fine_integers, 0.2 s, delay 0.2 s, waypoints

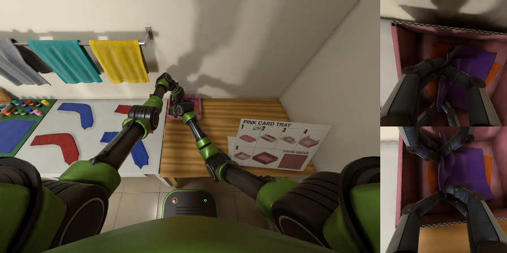R 693 85 44, 60 -7 -80, -1 -100 8, 0, tips 0 -7 143, 12 8 145, -12 7 145. L 787 85 44, 16 0 -99, 1 -100 0, 0, tips 0 6 142, 12 -7 144, -12 -8 145. Base. Head 0 57. Camera 105 1 766, 54 0 -84, 0 -100 0
69300,8458,4357,29084,308,9636,0,0,-654,14250,1152,798,14546,-1151,708,14521,78679,8533,4399,-31295,-198,-2450,0,0,604,14196,1151,-729,14440,-1152,-764,14464,0,0,0,-8,10017

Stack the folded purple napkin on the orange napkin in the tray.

69301,9058,4757,29920,-173,9993,2510,0,-2183,14523,1151,2089,14693,-1151,2039,14620,78679,9133,4799,-30387,-73,-2377,2580,0,2154,14612,1151,-2094,14678,-1151,-2045,14684,-51,2,-1,112,10008
